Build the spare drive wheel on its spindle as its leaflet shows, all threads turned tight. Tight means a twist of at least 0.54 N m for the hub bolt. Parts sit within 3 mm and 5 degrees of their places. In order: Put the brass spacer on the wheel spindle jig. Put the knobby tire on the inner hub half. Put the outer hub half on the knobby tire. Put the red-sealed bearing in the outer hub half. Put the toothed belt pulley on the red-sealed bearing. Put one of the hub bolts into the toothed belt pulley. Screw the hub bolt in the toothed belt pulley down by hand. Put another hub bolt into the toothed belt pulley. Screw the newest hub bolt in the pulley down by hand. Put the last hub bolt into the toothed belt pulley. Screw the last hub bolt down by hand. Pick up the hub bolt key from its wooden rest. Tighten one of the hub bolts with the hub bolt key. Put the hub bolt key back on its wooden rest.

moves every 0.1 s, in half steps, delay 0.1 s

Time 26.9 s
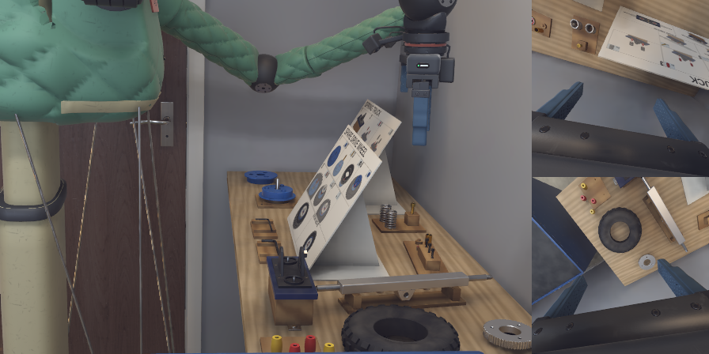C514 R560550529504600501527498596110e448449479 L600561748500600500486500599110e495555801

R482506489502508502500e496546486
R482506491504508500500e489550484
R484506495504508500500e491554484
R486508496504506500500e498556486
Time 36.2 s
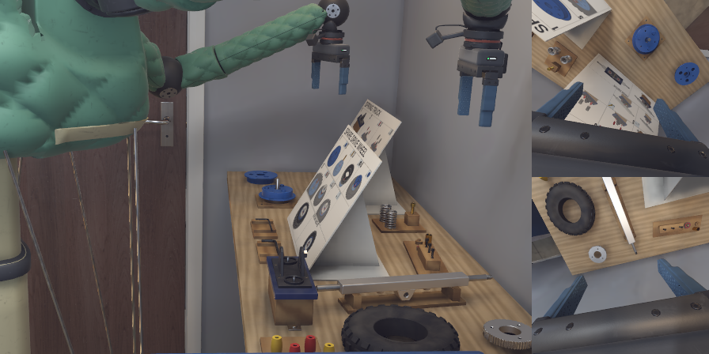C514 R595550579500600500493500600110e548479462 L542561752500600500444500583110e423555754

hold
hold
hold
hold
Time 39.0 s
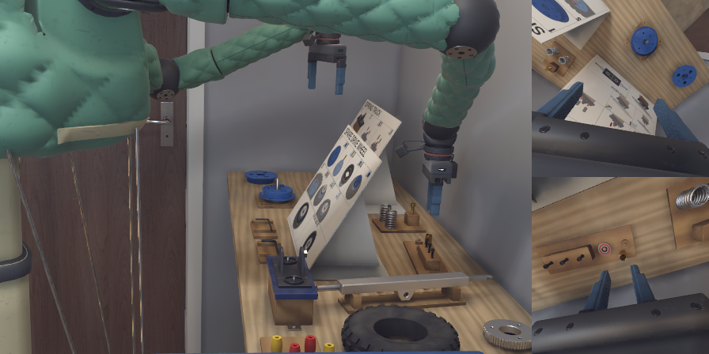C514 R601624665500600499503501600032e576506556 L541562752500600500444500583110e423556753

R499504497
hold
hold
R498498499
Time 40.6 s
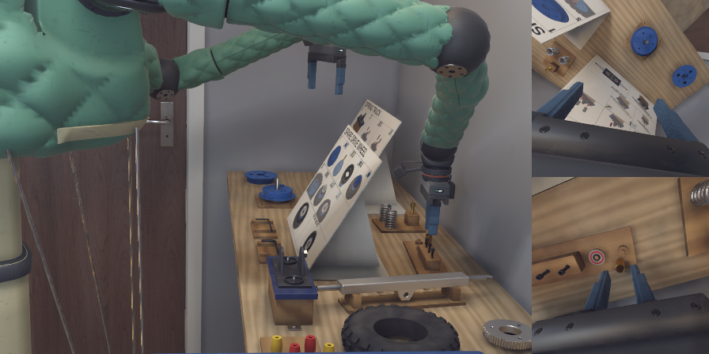C514 R601635666500600500503500600032e575513559 L541562752500600500444500583110e423556753

R498512499e494524528
Re495520522
hold
hold
R498498499500500500468
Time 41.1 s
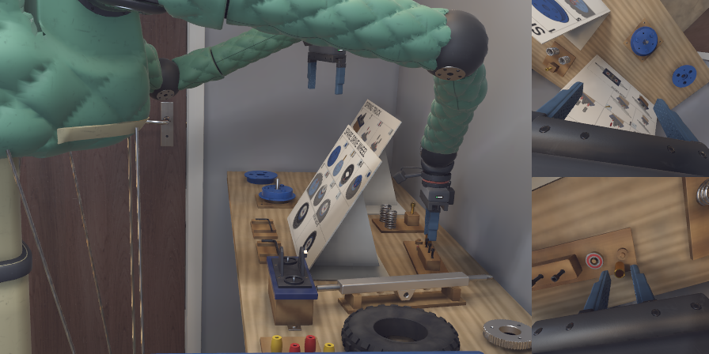C514 R601637666500600500503500600032e575514560 L540561752500600500444500583110e423556753

hold
hold
hold
hold
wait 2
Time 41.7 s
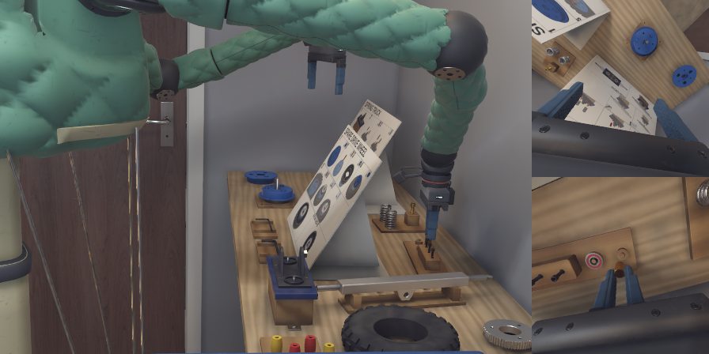C514 R601637666500600500503500600015e574514560 L540561752500600500444500583110e423556753

hold
R497496497
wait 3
R498472499 L488508517e493482515
R498446499 L477522536e473468532
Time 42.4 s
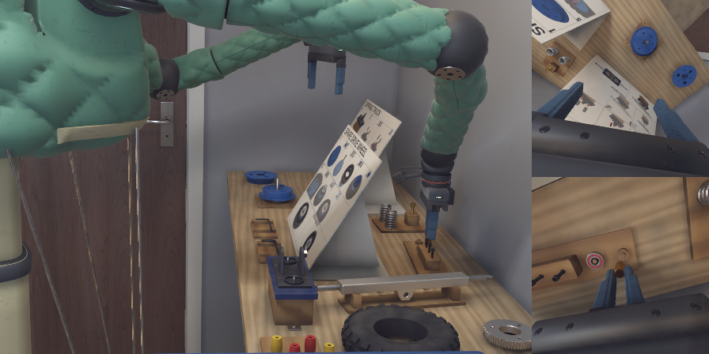C514 R601637666500600500503500600015e575513559 L540562752500600500444500583110e422554755

R497418501 L465532559e455450548
R492406503 L457540571e446438552
R486396511 L452548582e442436551
R476398520497502501500 L452548582e453462532
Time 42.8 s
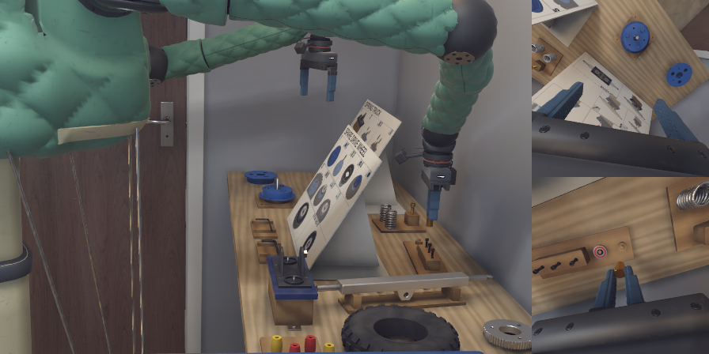C514 R601619666500600501503499600015e577502555 L533570766499600500444499583110e407542767

R463410534 L453548580e466492513
R455414546500502500500 L455552581
R449420550 L456550579
R449422550 L455548576
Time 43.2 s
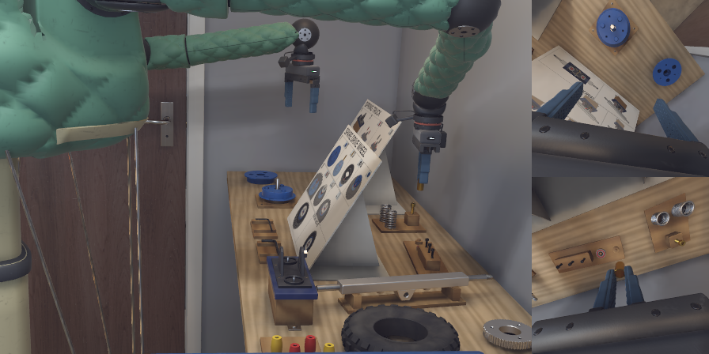C514 R592599675500600500504500600015e577493558 L523582784500600500444500583110e396541769

R448424547e497472551 L456546574
R446422548500502500500e493468554 L455546576
R447422549e492476551 L457544573
R447426549e491478555 L460544570
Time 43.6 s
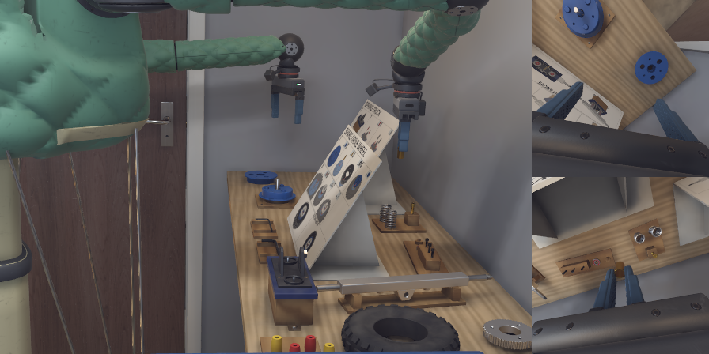C514 R581583686500600500505500600015e576484566 L514593801500600500444500583110e389542770

R446428552501502503500e489480559 L468536556
R443432553e487480564 L477524538
R442434555500502500500 L487508518
R436440559 L494500504
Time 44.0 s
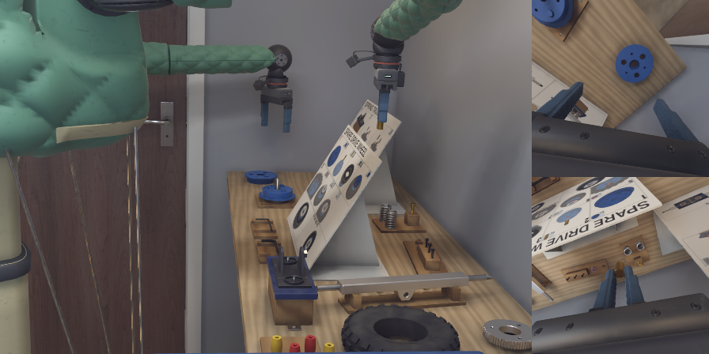C514 R569568699499600500506500600015e574477576 L507601813500600500444500583110e386542770

R432456564e477492580
R431476566502502501500e475502585
R430502567e472516593
R431526566500502500500
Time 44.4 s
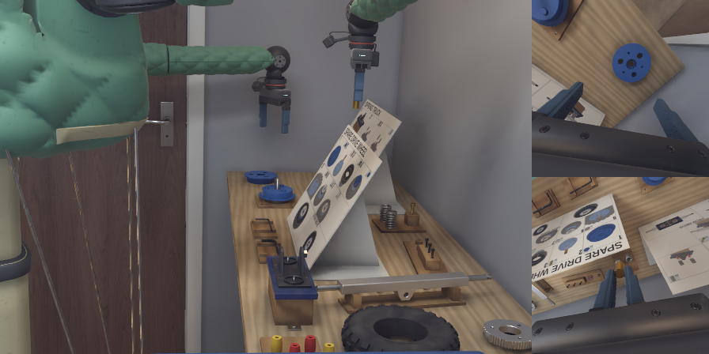C514 R554561713499600500508500600015e569474592 L507601813500600500444500583110e386542770

R435546561
R440554556
R441560554503502499500e463550582
R444564552e460552581 Le524502495
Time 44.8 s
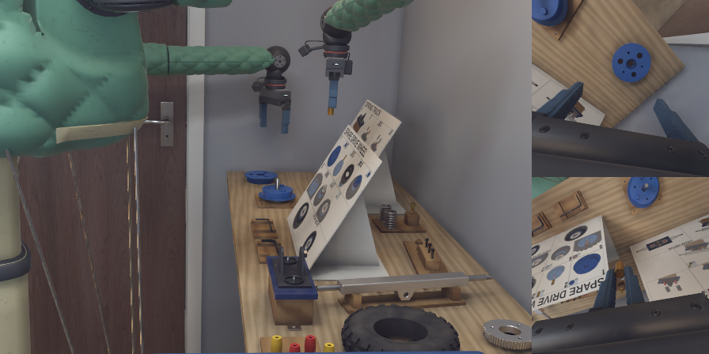C514 R540572727499600500509500600015e563482608 L507601813500600500444500583110e386543770

R445564550e459558578
R446568548e454562578
R446574548500502500500e450570578
R450570548e448566573 Le527504494
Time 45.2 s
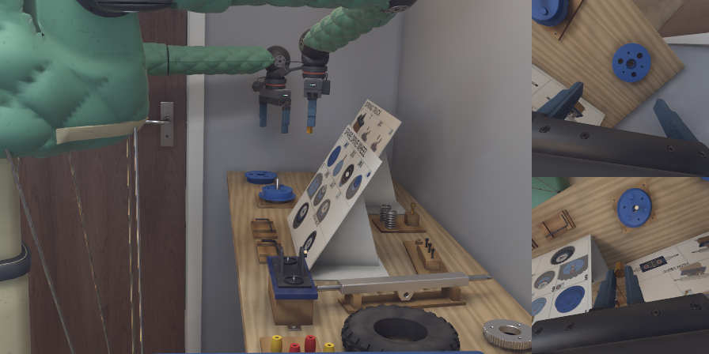C514 R528587739500600500510500600015e554492622 L507601813500600500444500583110e386542771

R447574549502502501500e442570571
R450566548
R451572542
R454572539
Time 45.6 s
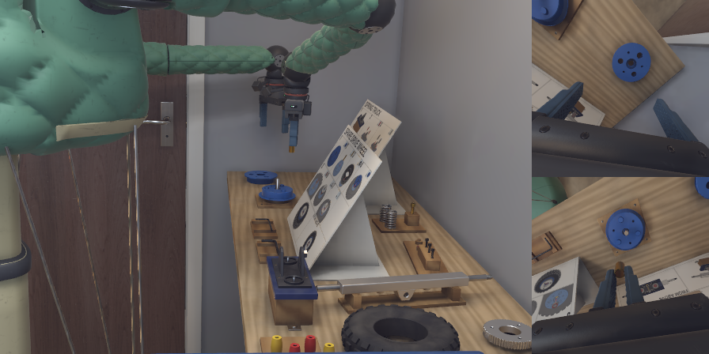C514 R517604751499600500511500599015e543504635 L507601813500600500444500583110e386542770

R470560528503502499500e445560550
R485544513
R495520502
hold
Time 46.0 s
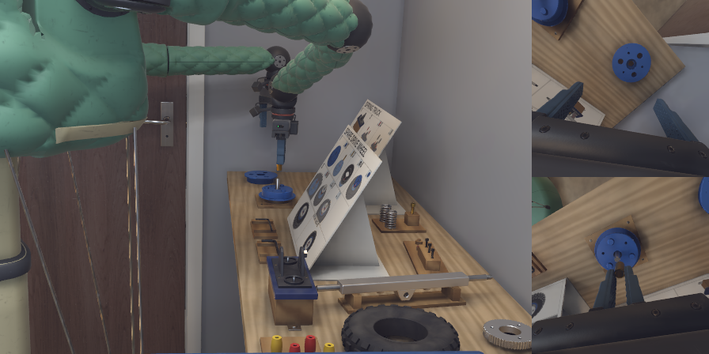C514 R511617756499600501512499599015e538511640 L507601813500600500444500583110e386542770

hold
hold
hold
hold
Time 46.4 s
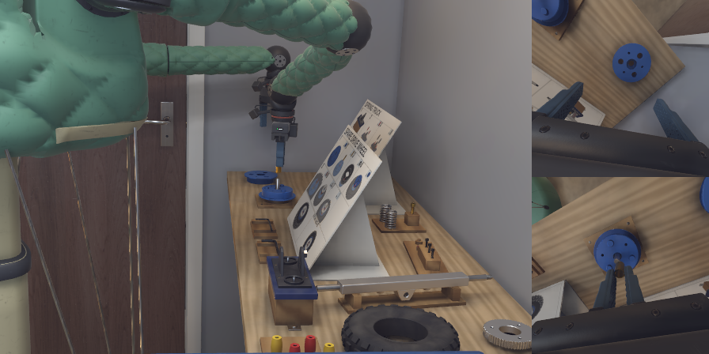C514 R511616756499600501512499599015e538511640 L507601813500600500444500583110e386542770

R499498497 L499496497
L498494495
L498492495
hold
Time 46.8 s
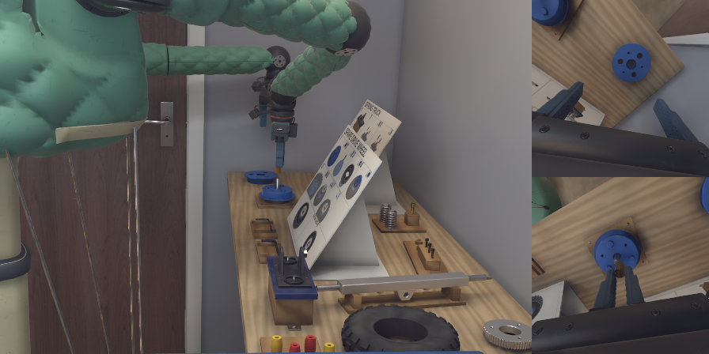C514 R511617756499600501512499599015e538511640 L507601813500600500444500583110e386542771

hold
hold
R497508492
R496518489498500499500
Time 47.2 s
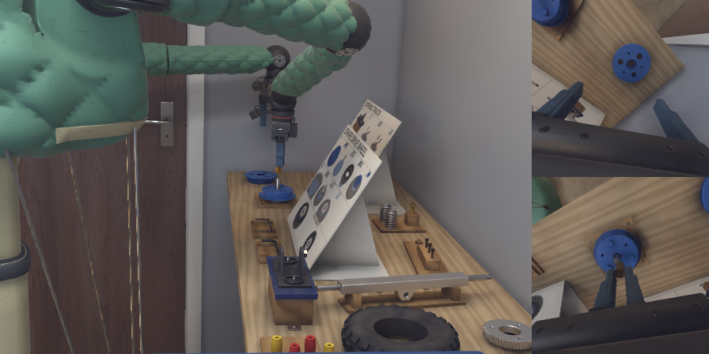C514 R511618756499600501512499599015e538512640 L507601813500600500444500583110e386542771

R497512492
R498502495
hold
hold
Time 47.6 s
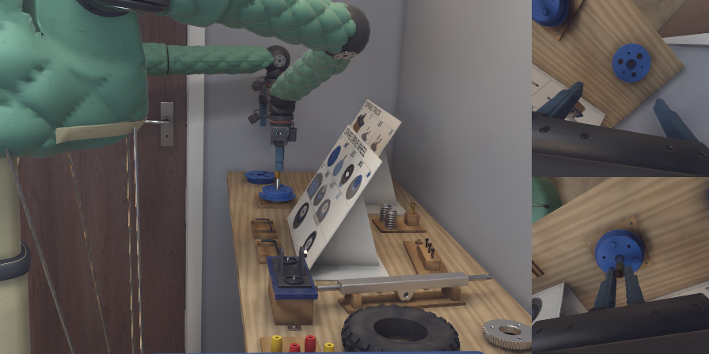C514 R510620755500600500512500599015e537513640 L507601813500600500444500583110e386542771

hold
hold
R500496496
hold
R500494496
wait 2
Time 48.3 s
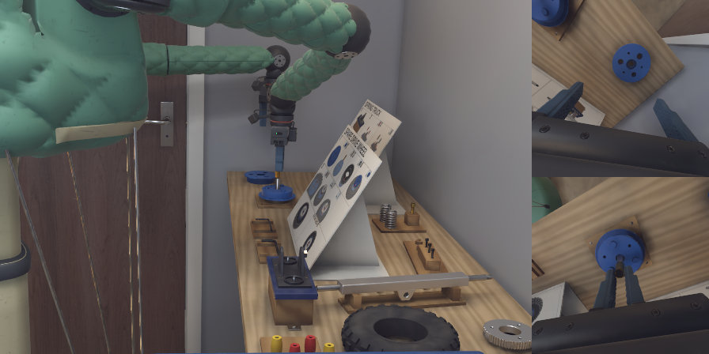C514 R511619755500600500512500599015e537513640 L507601813500600500444500583110e386542771

hold
R499502497
R499508497
R499510497
R499512497
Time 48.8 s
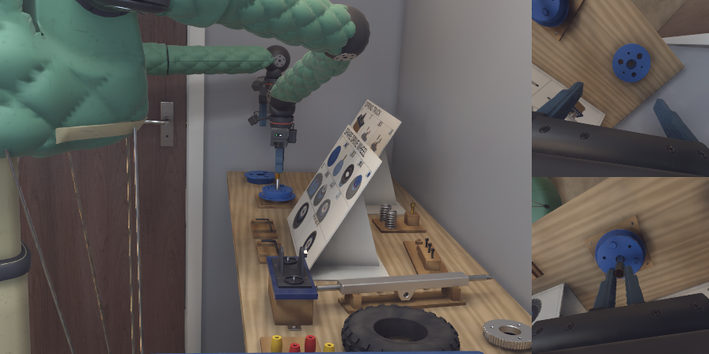C514 R510622755499600500512500599015e537515640 L507601813500600500444500583110e386542771

R499520497
R499530497e471534516
R497534497e469536515
R499532497e469538515
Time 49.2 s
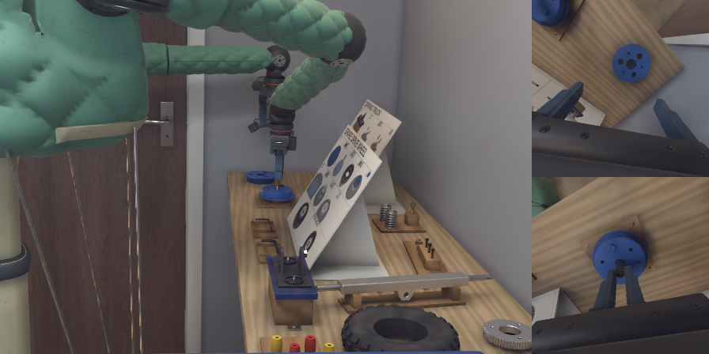C514 R510628755499600500512500599015e535519641 L507601813500600500444500583110e386542771

R499524497e473532512
R499512497
R500502496
hold
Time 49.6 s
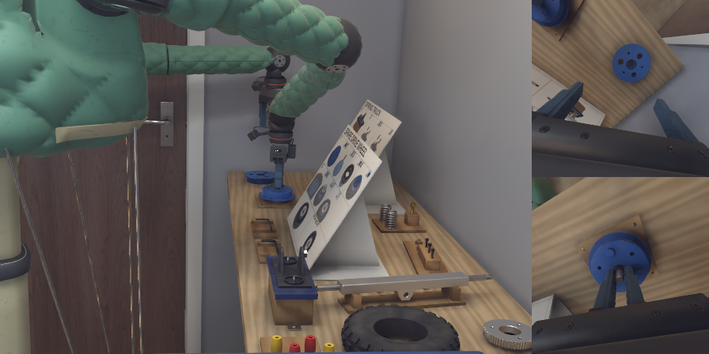C514 R510632755500600500512500599015e533521641 L507601813500600500444500583110e386542771

hold
hold
R499500497500500500511
hold
hold
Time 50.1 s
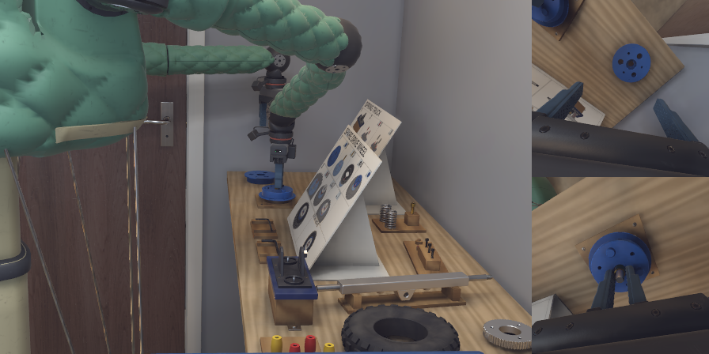C514 R510632755499600500512500599026e533521641 L507601813500600500444500583110e386542771

hold
hold
hold
R500472496
R501444494
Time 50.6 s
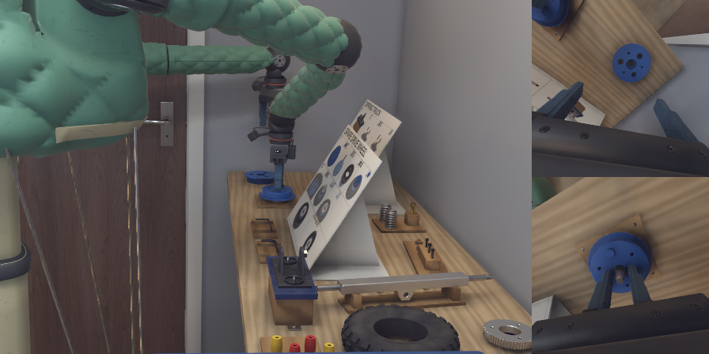C514 R510631755499600500512500599026e534520641 L507601813500600500444500583110e386542771

R504420482501496498500e517460497
R507408466500490500540e530450483
R517414442500484500540e544454461
R524426423500478500540e551456449
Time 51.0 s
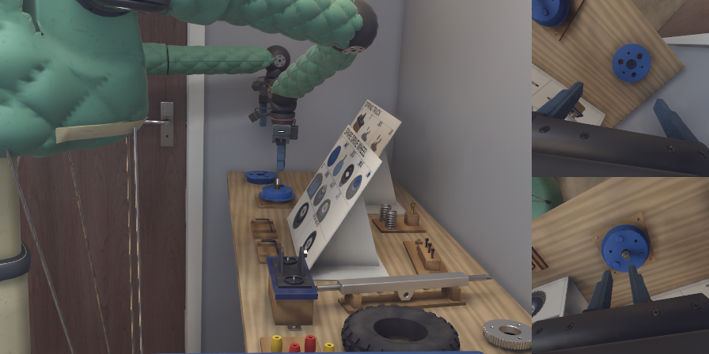C514 R513613748500600501505499600045e544507633 L507601813500600500444500583110e386542771

R526436413499476502535e552462442
R527438411499474502500e549466439
R527436411500474500500e546466435
R524436412498474499500e541464433
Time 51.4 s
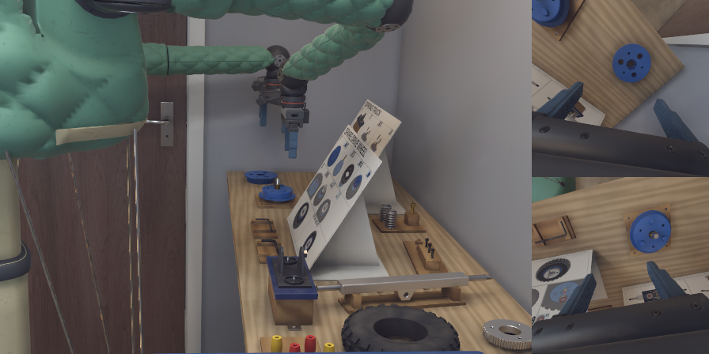C514 R519599729500600502486499599080e558494617 L507601813500600500444500583110e386543771

R524438412497474501500e538466434
R527436411499474502500e536464430
R526440407497474501500
R529432410498474499500
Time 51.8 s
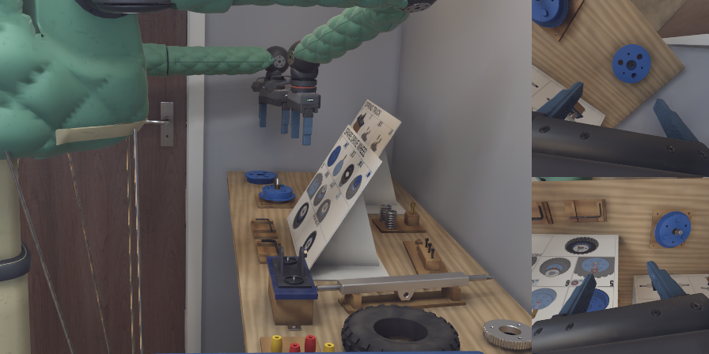C514 R524586711500600501467499594080e567484599 L507600813500600500444500583110e386542771

R526438407498474499500e527466420
R525440410499474502500e523470425
R526438408499474502500e521472419
R527440409500474500500e517474418
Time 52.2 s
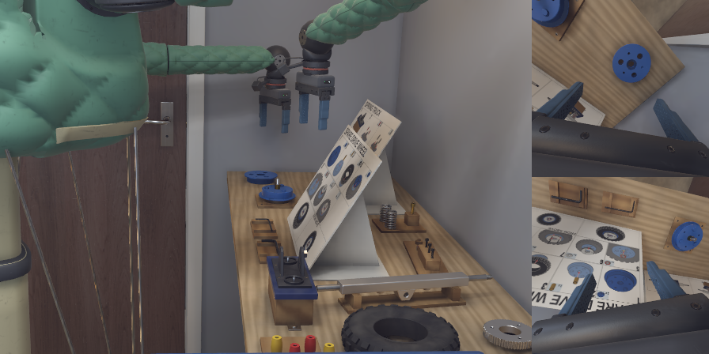C514 R531573691500600501449499586080e573474578 L507600813500600500444500583110e386541770

R527448405498474499500e514478410
R530448404498474499500e510478408
R530454399497474501500e508484405
R530460399499474502500e504488403
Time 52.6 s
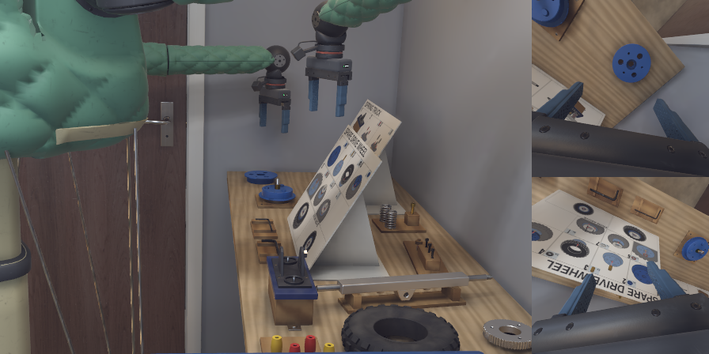C514 R537562671500600501433500574080e576468555 L507601813500600500444500583110e386542771

R531470398499472502500e501496400
R531478396498472499500e497500398
R530488393498474499500e493508398
R530498393498474499500e489512397
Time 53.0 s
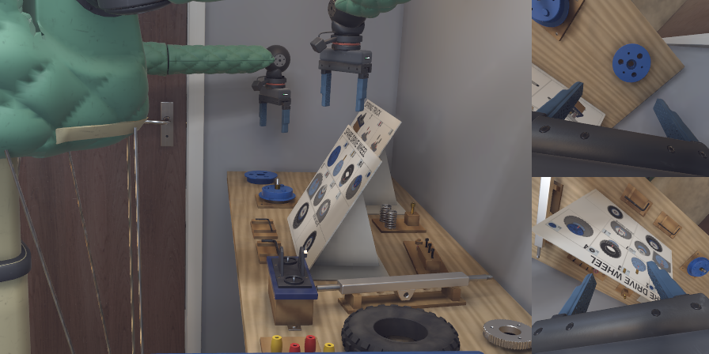C514 R544558649500600501419500558080e575467530 L507601813500600500444500583110e386542770

R531510396500474500500e485520401
R531520396500474500500e481526400
R529530397497474501500e479528410
R530536399498474499500e476530417
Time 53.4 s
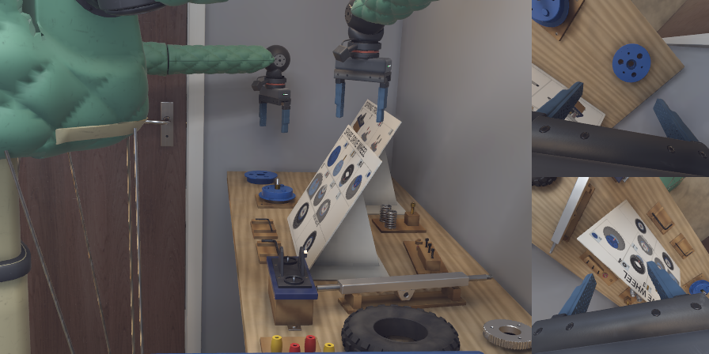C514 R551562626500600500409500541080e570471505 L507601813500600500444500583110e386542771

R528542403500474500500e473532418
R526546407500474500500e472532426
R526550408498474499500e471532432
R527552411500476500500e469530438
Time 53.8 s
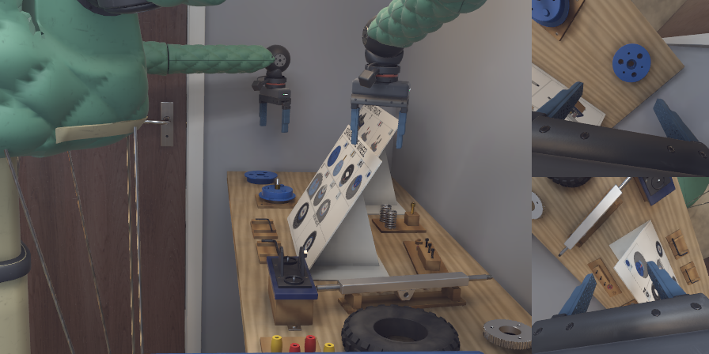C514 R558573606500600500402500521080e562478485 L507601813500600500444500583110e386542770

R526556413500476500500
R525556415499474497500
R523558414501474498500
R523558414500476500500e464540444
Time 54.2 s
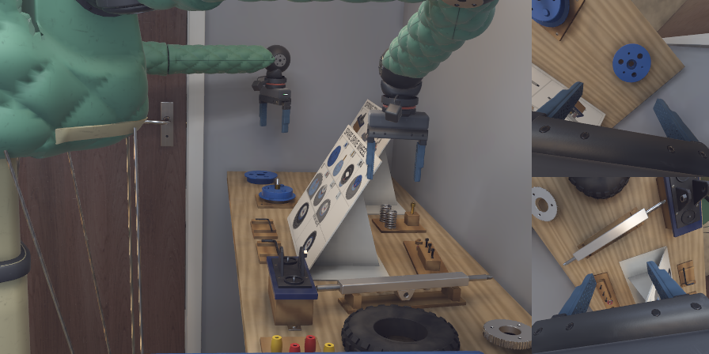C514 R564586587500600501400500502080e553485468 L507601813500600500444500583110e386542770

R524558412498476499500
R526558413498474499500
R525554415500474500500
R525556415501476498500
